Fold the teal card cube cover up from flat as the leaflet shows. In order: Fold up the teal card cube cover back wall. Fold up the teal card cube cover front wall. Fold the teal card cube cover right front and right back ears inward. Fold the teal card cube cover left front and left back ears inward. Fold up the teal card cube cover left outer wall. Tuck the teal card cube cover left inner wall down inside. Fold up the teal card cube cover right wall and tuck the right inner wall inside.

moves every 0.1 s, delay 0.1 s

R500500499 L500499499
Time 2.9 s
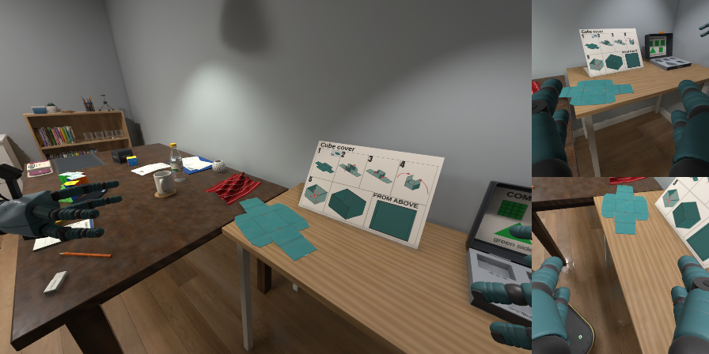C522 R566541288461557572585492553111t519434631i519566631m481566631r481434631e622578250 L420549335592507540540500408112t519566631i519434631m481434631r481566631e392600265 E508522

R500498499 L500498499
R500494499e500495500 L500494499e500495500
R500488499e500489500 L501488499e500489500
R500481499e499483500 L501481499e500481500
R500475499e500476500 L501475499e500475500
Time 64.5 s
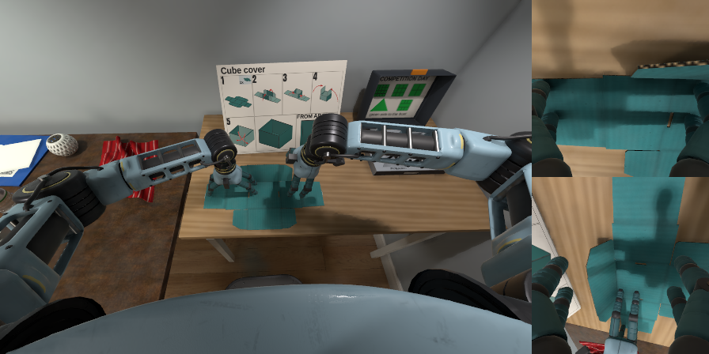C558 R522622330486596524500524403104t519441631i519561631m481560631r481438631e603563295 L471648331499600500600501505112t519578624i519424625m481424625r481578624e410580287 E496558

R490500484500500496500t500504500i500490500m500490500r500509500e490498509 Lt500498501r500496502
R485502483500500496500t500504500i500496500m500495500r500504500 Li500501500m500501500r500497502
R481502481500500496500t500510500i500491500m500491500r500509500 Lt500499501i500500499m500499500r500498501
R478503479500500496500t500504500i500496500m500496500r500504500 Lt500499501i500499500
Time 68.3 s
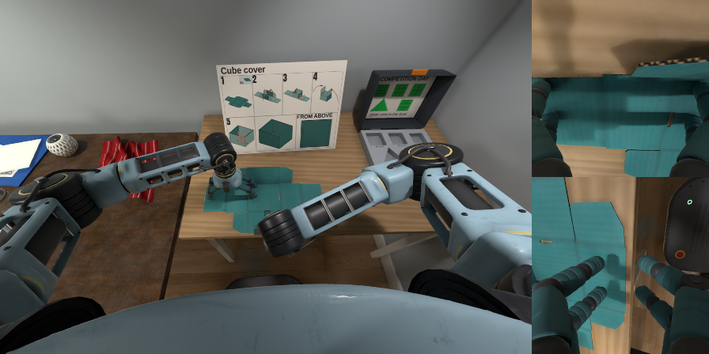C558 R507641293499595531504531405033t519476631i519526632m481525632r481476631e578578303 L471648327499600501600501506112t519577624i519425625m481425625r481578624e409580286 E496558

R500505487505500500500 L500504481t499496502i500504502m500505502r500493504
R500512489504500500500 L500504484t499495503i500506503m500506503r500492505
R500518493503500500500 L499505488i500505502m500505502r500493504
R500520496 Lt500496502m500504502
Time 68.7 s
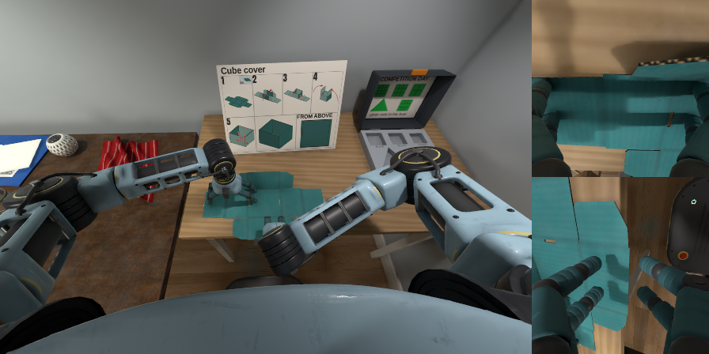C558 R507642289499593536504536407037t519474631i519527631m481526631r481473631e575580303 L472648323499600501600501506112t519577624i519426626m481425626r481578624e407581285 E496558

R500516499 Lt500498501i500501500m500502501r500495502
L499505496m500501500r500496502
Lt500499501i500499500m500499500r500497502
R500501499 Lt499498502i500501501m500501501r500496503
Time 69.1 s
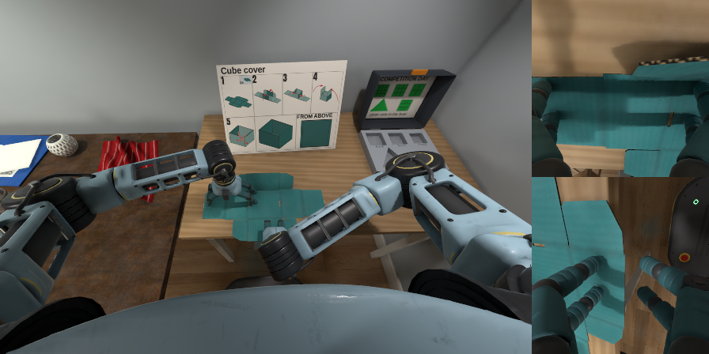C558 R507647289499593537504537407037t519474631i519527631m481527631r481473631e574583302 L472648322499600501600501506112t519578624i519426625m481425625r481578624e406581284 E496558

Lt499496502i500503502m500503502r500494503
Lt499497502i500502501m500502501r500495503
R500500500 Lt500498501i500500499m500501500r500497502
R500500506e501495503 L499505497i500499499m500499499r500497501
R500500512e502493503 L499505498t500499500r500498501
R500500515e504492504 Li500499500
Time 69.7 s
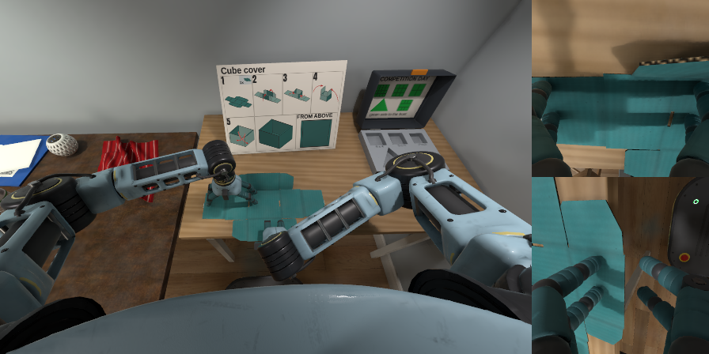C558 R507647289499593537504537407037t519474631i519527631m481527631r481473631e574583302 L472648322499600501600501506112t519578624i519426625m481425625r481578624e406581284 E496558

R501498513 Lm500499500
R500491509 Lt499496502i500502501m500502501r500494503
R500482506 Lt499494503i500505503m500505503r500491505
R500473506 Li500506503m500506503
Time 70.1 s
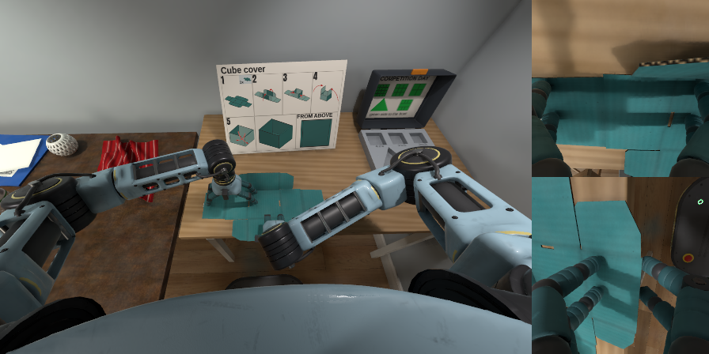C558 R507646294499593537504537407037t519474631i519527631m481527631r481473631e576580303 L472647322499600501600501506112t519578624i519425625m481425625r481578624e406581284 E496558

R500467509t500502499i500499500m500498500r500502499
R500465516t500505499i500493499m500493499r500508498 Li500504502m500504502r500492504
R499465523t500506498i500491498m500491498r500509498 Lt500497502i500502501m500503501r500494503
R499469530502500500500t500499500i500498500m500499500r500499500 Lt500498502i500501501m500501501r500495503
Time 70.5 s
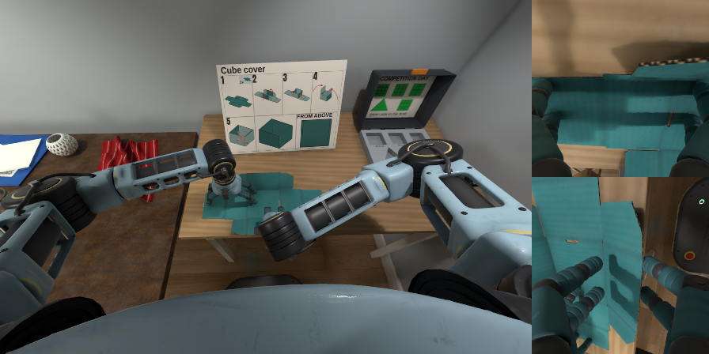C558 R507637297498593537504537407034t519476631i519527631m481526631r481475631e577576305 L472647322499600501600501506112t519577624i519426626m481426626r481578624e406581285 E496558

R499474536505500500500t500497501r500496501 Lt500498501i500501500r500496502
R499482539509500500500i500503501 Lt500498501i500500499m500499500r500497502
R499488539512500500500t500497501i500503501m500503501r500496501e502485504 Li500499499r500497501
R499495535513500500500t500498500i500503500m500503500 Lt500499500r500498501
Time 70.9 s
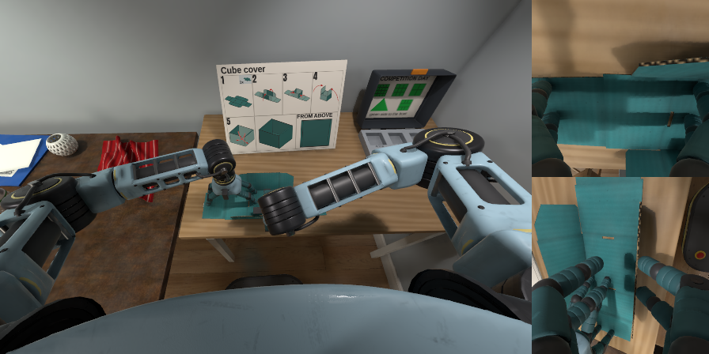C558 R506629307499591540504540409034t519475631i519525631m481525631r481476631e579570306 L472647322499600501600501506112t519577624i519426625m481425626r481578624e406581284 E496558

R499500531512500500500t500495500i500505500m500505500r500495500 Lt500499501i500499500m500499499
R499505524i500505500m500505500 Lr500497502
R499508517t500495500i500506500m500506500r500494500 Lt500495503i500504503m500504502r500493504
R500509509t500495500i500507499m500507499r500494500 Lt500496502i500504502
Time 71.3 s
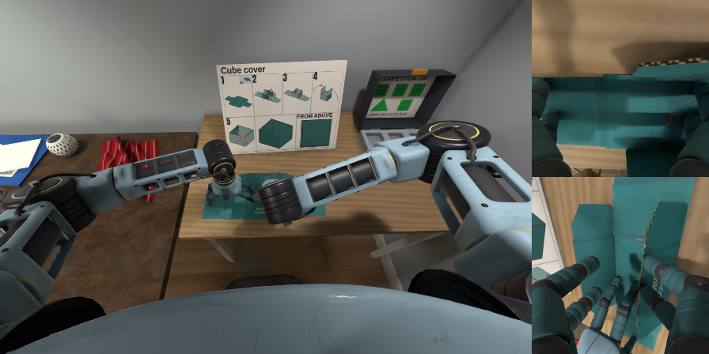C558 R506628318498586551504551414044t519471631i519531631m481531631r481471631e579568307 L472647322499600501600501506112t519578624i519425625m481425625r481578623e406581284 E496558

R500508504499500501500t500494500i500507499m500508499r500494500 Li500502501m500502501r500495503
R501505501498500500500t500493500i500509499m500510499r500493500 Lt500498501i500501500m500501500r500496502
R502501501497500500500t500494500i500509500m500509500r500494500 Lt500499501i500500499m500499500r500497502
R505498501496500501500t500493500i500511499r500492500
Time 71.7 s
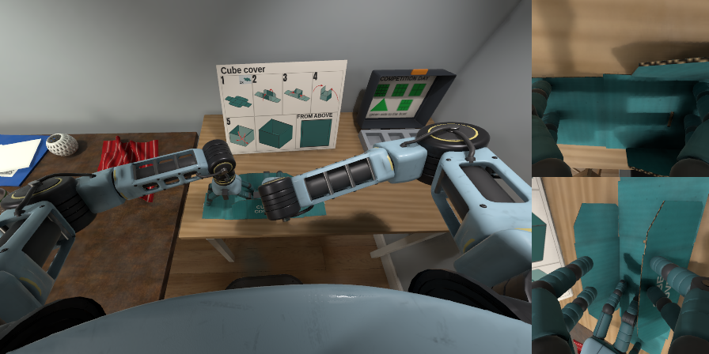C558 R506630320498586551503551414058t519464631i519539631m481539631r481465631e580568306 L472647322499600501600501506112t519577624i519425625m481425625r481578624e406581284 E496558

R507496501495500502500t500494500i500509500r500493500 Li500499500m500499500r500498501
R510496501494500503500t500493500i500509499m500504500r500492500
R512496501494500503500t500494500i500503501m500504501r500493500 Lt500499500m500499499
R513497501494500503500t500493500i500502501m500507500r500492500
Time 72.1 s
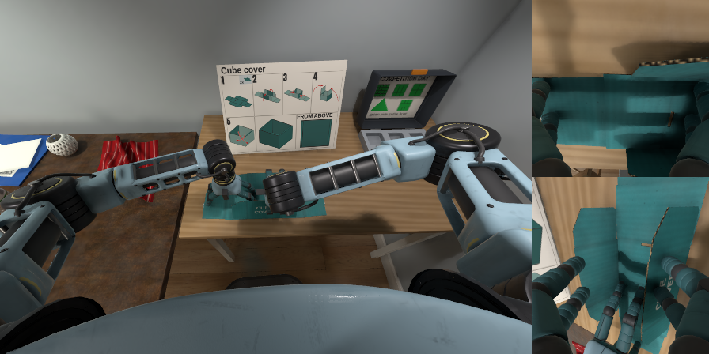C558 R508630320497588547503547412077t519456631i519550630m481546631r481456631e583567306 L472647322499600501600501506112t519578624i519424625m481425626r481578624e406581284 E496558

R514497503494500503500t500494500i500501501m500507500r500493500 Lr500498501
R515498504494500503500t500492500i500504501m500510500r500492500
R517498504493500503500t500494500i500505500m500506500r500494500 Lt500497502i500503501m500502501r500495503
R517499505493499503500t500493500i500508500m500505500r500492500 Lt500495503i500506503m500505503r500492504
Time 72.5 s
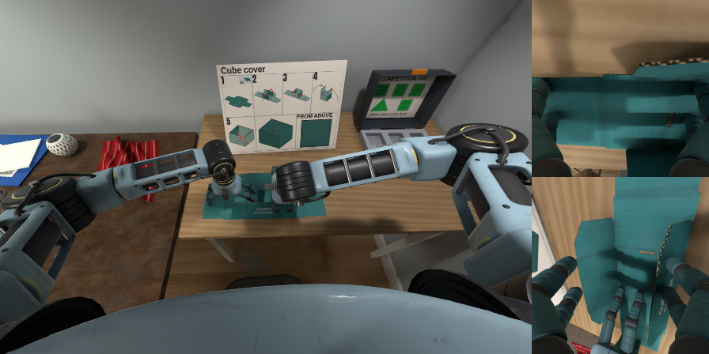C558 R512629321494591541501541409090t519447631i519554631m481555631r481448631e590566303 L472647322499600501600501506112t519578623i519424625m481424625r481578623e406581284 E496558

R517499506494499503500t500493500i500509500m500504500r500493500 Lt500494503i500506503m500506503r500491505
R516500507494499503500t500493499i500509499m500506500r500492499 Lt500495502m500505502r500492504
R515500507494500503500t500494500i500505500m500506500r500494500 Lt500497502i500503501m500503501r500494503
R514501507494500503500t500493499i500505499m500508499r500493499 Li500501500m500501500r500496502
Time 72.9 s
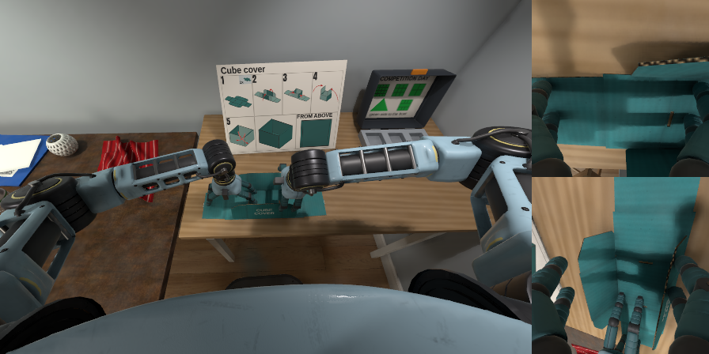C558 R517629323491594534501534406109t519438631i519564631m481563631r481439631e597564299 L471647322499600501600501506112t519577624i519426626m481426626r481577624e406581284 E496558

R513501507494499503500t500495499i500503499m500507498r500495499 Li500502501m500502501
R512502507494499503500t500494497i500505497m500508496r500494497 Li500501501m500501501
R510503506494499503500m500503498 Lt499498501r500496502
R507503505m500500499 Li500499500m500500501r500497502
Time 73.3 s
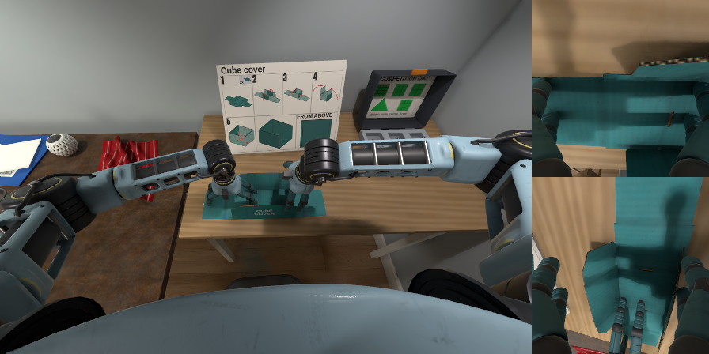C558 R521629325487595527500528404111t519431630i519569629m481572629r481432630e602563296 L472647322499600501600501506112t519577624i519425626m481425625r481578624e406581284 E496558

Lt500499501m500499500
R501500501m500497501 Lr500498501
Lt500499500i500499499
Lm500499499
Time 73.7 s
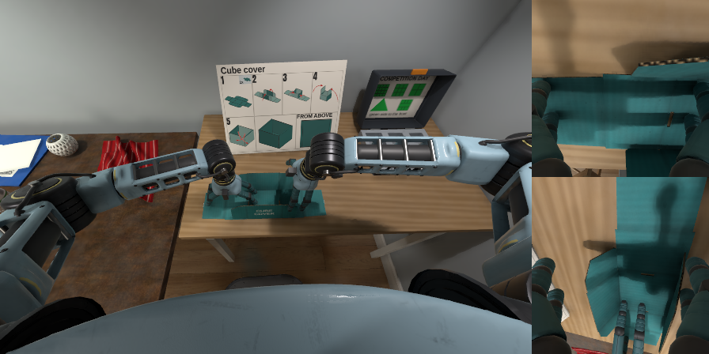C558 R523630326486596524500524403111t519428628i519572628m481573627r481429628e603563295 L471647322499600501600501506112t519578624i519425626m481425626r481578624e406581284 E496558

Lr500498501
R500501499499500500500m500497501
R501509499495499500500e498499502 Lt500496503i500504502m500504502r500494504
R502519498490499500500 Lt500495503i500506503m500506503r500491505
R504529495485498499500 Lt500494503i500507503m500506503
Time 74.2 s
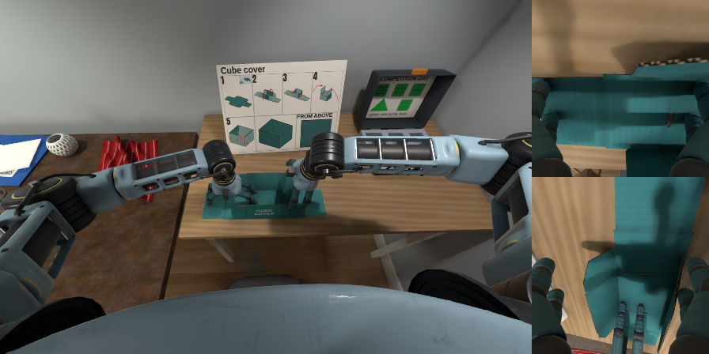C558 R523631326485597521501521402111t519428628i519572628m481571628r481429628e603563295 L471647322499600501600501506112t519577624i519425625m481425625r481578624e406581284 E496558

R505534491482497499500t500504502i500496502m500501499r500503502 Lt500496502i500504502m500504502r500493503
R504530487484498500500t500505502m500497502r500505502 Lt500497501i500502501m500502501r500495502
R503523484488498500500t500506502i500494502m500495502r500507502 Lt500498501i500500501m500501500r500496502
R502515485t500504502i500494502m500493503r500507503 Lt500499501i500499500r500497502
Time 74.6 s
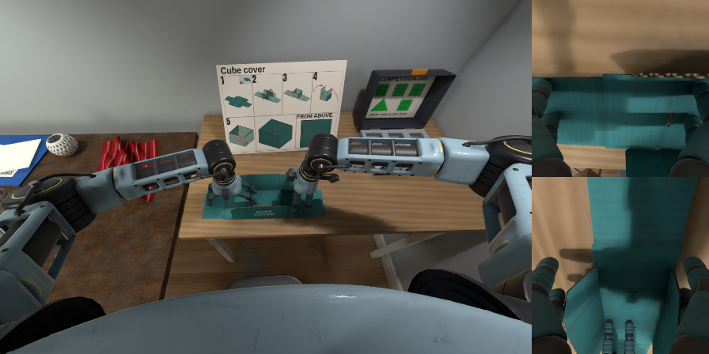C558 R524641323486599503503504400111t519432630i519569629m481570628r481431629e601565296 L471647322499600501600501505112t519577624i519426626m481425625r481577624e406581284 E496558

R501508489t500508503i500489505m500488505r500512505 Lt500496502i500503501m500504502r500494503
R501503493t500502501i500498501m500496502r500502501 Li500504502m500505503r500493504
R500501496 Lt500497502i500503501m500503502r500494503
Rt500498499
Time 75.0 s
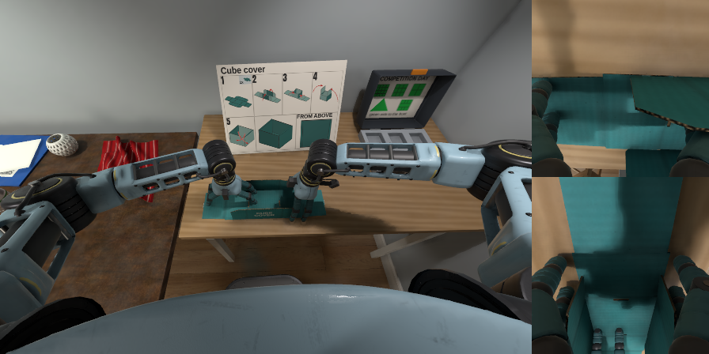C558 R525644319486599499504500400108t519437632i519562632m481562632r481438632e601567295 L472647322499600501600501505112t519577624i519426626m481425626r481577624e406581284 E496558

Rt500503499i500498499m500498499r500498499 Li500502501
Rt500503501i500495502m500495502r500505502 Li500501500m500501500r500496502
Rt500504502i500491503m500491503r500510503 Lt499498501i500499500r500497502
Rt500503502 Lm500499500
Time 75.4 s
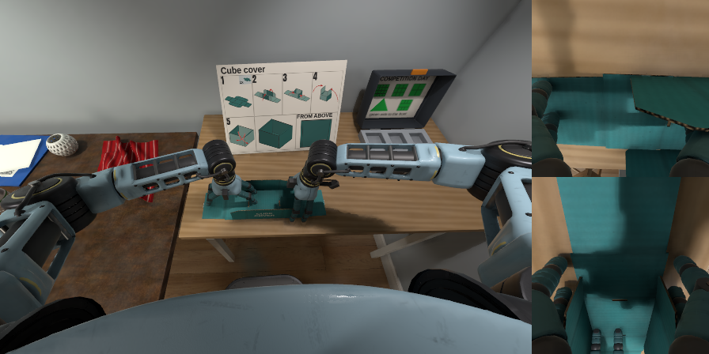C558 R525644319486599499504500400105t519439632i519561632m481560632r481438632e601567295 L472647322499600501600501505112t519577624i519426626m481425625r481578624e406581284 E496558

Rt500504500i500493501m500493501r500508501 Lt500499501i500499500r500498502
Rt500503500 Lr500498501
Lt500499500i500499499
Rt500502500i500498500m500497500r500503500 Lm500499499
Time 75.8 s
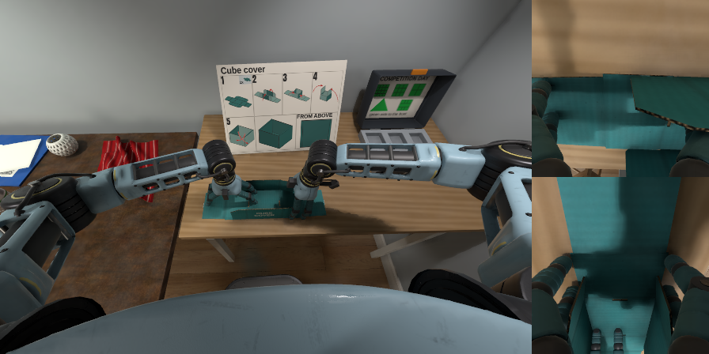C558 R525644319486599499504500400093t519443633i519553634m481553634r481446633e601567295 L471647322499600501600501505112t519578624i519425626m481425626r481578624e406581284 E496558

R500499500t500500498i500504497m500508497r500493497
Rt500498499i500502499m500502499r500499499 Lr500498501
Rt500501500i500498500m500496500r500504500 Lt500496503i500503502m500504502r500494504
Lt500495503i500506503m500506503r500491505
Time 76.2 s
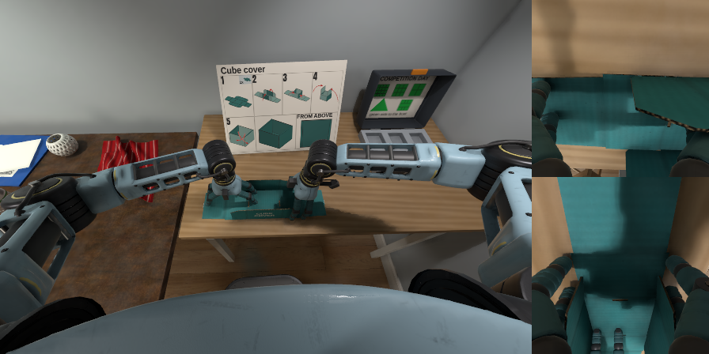C558 R525644319486599499504500400094t519443632i519554632m481557632r481443632e601567295 L471648322499600501600501505112t519578623i519425625m481424625r481578623e406581284 E496558

Rt500503500i500496500r500506500 Lt500494503m500506503
Rt500503500i500496500m500495500r500505500 Lt500496502i500504502m500504502r500493504
Rt500503500i500496500m500494500r500506501 Lt500497501i500502501m500502501r500495502
Rt500504500i500496500m500494500r500506501 Lt500498501i500501500m500501500r500496502
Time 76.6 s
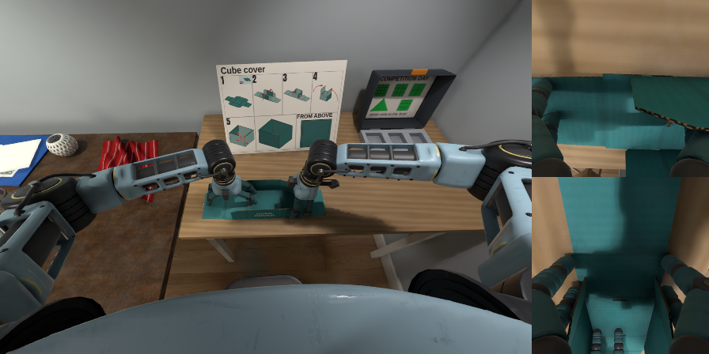C558 R525644319486599499504500400086t519447632i519549633m481551633r481448632e601567295 L472647322499600501600501505112t519577624i519426626m481425626r481577624e406581284 E496558

Ri500496500m500494500r500507500 Lt500499501i500499500r500497502
Rt500503500i500496500m500494500 Lt500497502i500502501m500503501r500495503
Rm500496500 Lt500495503i500505503m500505503r500492504
Rt500502500i500497500m500495500r500505500 Lt499496502i500504501m500504502r500493503
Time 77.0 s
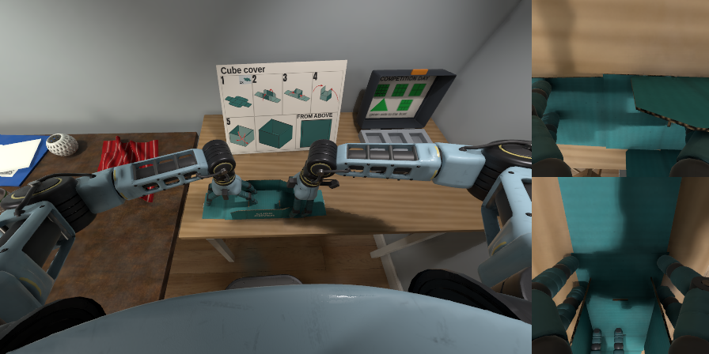C558 R525644319486599499504500400078t519451632i519545633m481548632r481453632e601567295 L472647322499600501600501505112t519577624i519425626m481425625r481578624e406581284 E496558

Rt500504500i500496499m500494500r500506500 Lt499497502i500502501m500502502r500495503
Ri500496499m500493500r500506500 Lt500498501i500501500m500501500r500496502
Rt500502499i500498499m500495499 Li500499500m500501500r500497502
Rt500502500i500498500m500494500r500506500 Lt500499501m500499500r500497502
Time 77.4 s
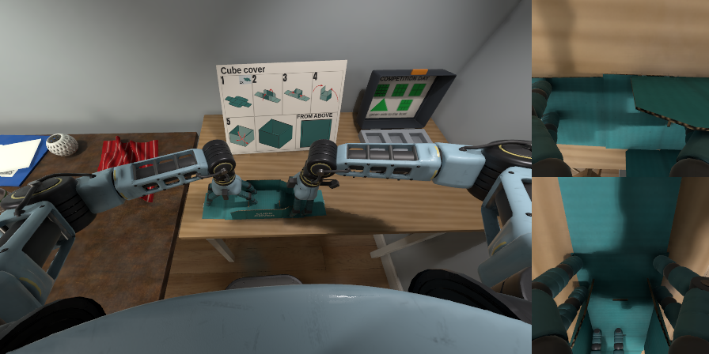C558 R525644319486599499504500400070t519455632i519541632m481545632r481455632e601567295 L471647322499600501600501506112t519577624i519426625m481425625r481578624e406581284 E496558

Rt500504499i500497499m500494499r500507499 Li500499500r500498501
Rt500504500i500496500m500493500r500508500 Lr500497502
R499500499t500504499i500496499m500493499r500507499
R499500499500500501500t500504500i500496500m500493500r500507500 Lr500498501
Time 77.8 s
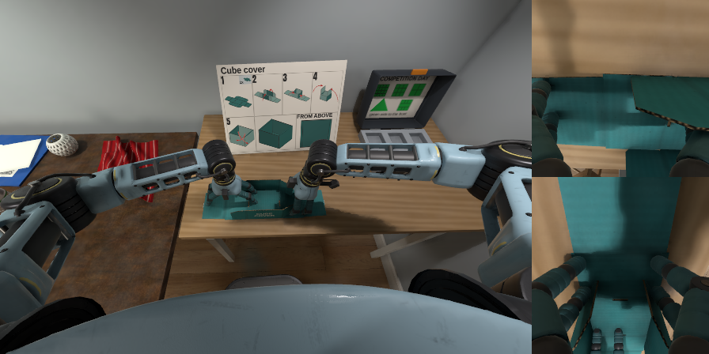C558 R525644319486599499504500400063t519458631i519538631m481541631r481459632e601567295 L471647322499600501600501505112t519578624i519425626m481424625r481578624e406581284 E496558

R498500499t500505499i500495499m500492499r500508499 Lt500499500i500499499
R498500499t500505499i500494499m500492499r500508499 Lm500499499
R497500499500500501500t500505500i500494499m500492499r500508499
R495500500t500505500i500495499m500492499r500508499
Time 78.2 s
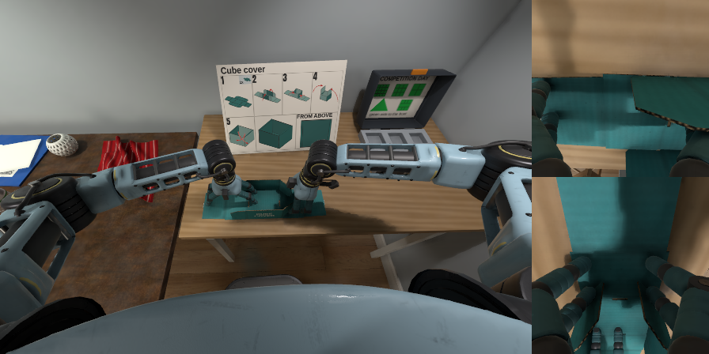C558 R524644319485599499504500400051t519464630i519532631m481535631r481465631e601567295 L471647322499600501600501505112t519578624i519424625m481424625r481578623e406581284 E496558

R494500500t500505500i500495500m500492499r500508499 Lt500498501i500501500m500501500r500497502
R491499499t500505500i500495500m500492500r500508500 Lt500496502i500504502m500504502r500494503
R488499499t500506499i500493499m500491499r500509499 Lt500495503i500506503m500506503r500492504
R483499499500500501500t500506499i500494499m500491499r500508499 Li500506503m500506503r500491504
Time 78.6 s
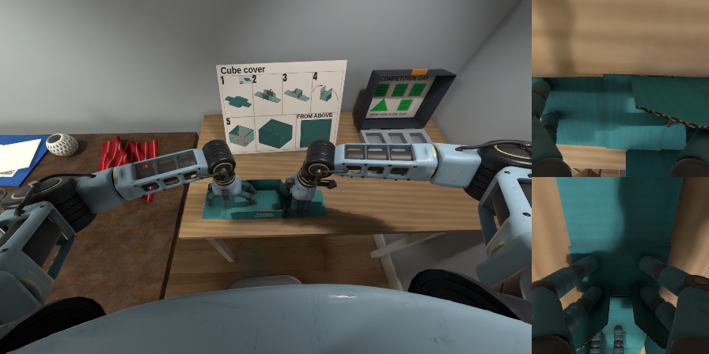C558 R522644319485599499504500400039t519470631i519526630m481529630r481472631e600567296 L471647322499600501600501505112t519577624i519425625m481425625r481578624e406581284 E496558

R480500499i500495500r500507499 Lt500495503m500506503
R478500499500500502500t500501501i500499501m500497500r500503500 Li500504502m500505502r500493504
R478500498t500495501i500507501m500505501r500495501 Lt500497501i500502501m500503501r500495503
R481499498t500492501i500512501m500510501r500490501 Lt500498501i500500501m500501501r500496503
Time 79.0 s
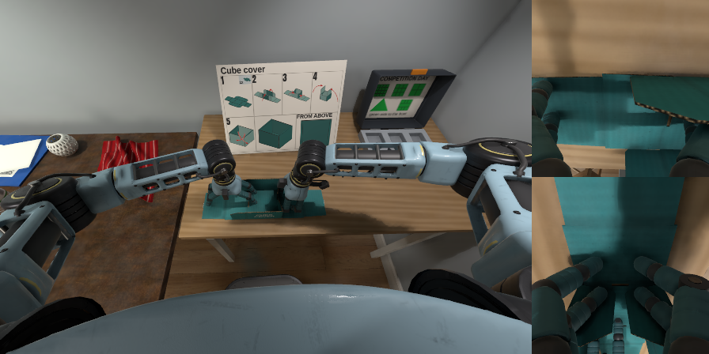C558 R517644319484599499504500400031t519475630i519522630m481523630r481477630e596569298 L471647322499600501600501505112t519577625i519426626m481426626r481577624e406581284 E496558

R483500499t500494501i500509501m500508501 Lt500499501i500499500r500498502
R488500499t500492500i500511500m500513500r500487500 Lr500497502
R492500499t500495500i500506500r500489500 Lm500499500r500498501
R495500499t500492500i500509500m500515500r500485500 Lt500499500i500499499m500499499
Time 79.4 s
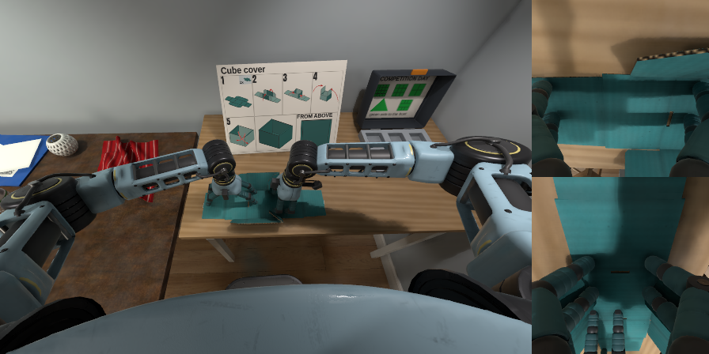C558 R512644319483599499504500400052t519465631i519534631m481534631r481466631e593570300 L472647322499600501600501505112t519577625i519426626m481426626r481577624e406581284 E496558

Rt500495500i500506500m500512500
R498500500t500494500i500507500m500513499r500488499 Li500498499m500499499r500499501
Ri500504500r500491499
Lt500498502i500501501m500501501r500496503
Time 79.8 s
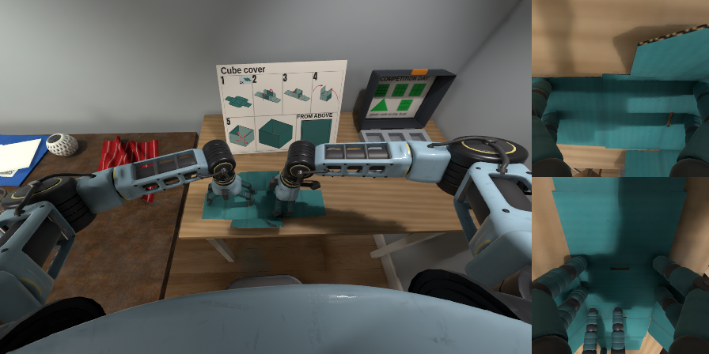C558 R511644319483599499504500400067t519458631i519541631m481547631r481454631e592570301 L472647322499600501600501505112t519577624i519425625m481425625r481578624e406581284 E496558

Rm500503500r500497499 Lt500497502i500503502m500503502r500494503
Rm500501500r500499500
R502500499t500504500i500497500m500496501r500504501 Lt500498501i500501500m500501500r500496502
R507499499500500501500m500494501r500507501 Lm500500499
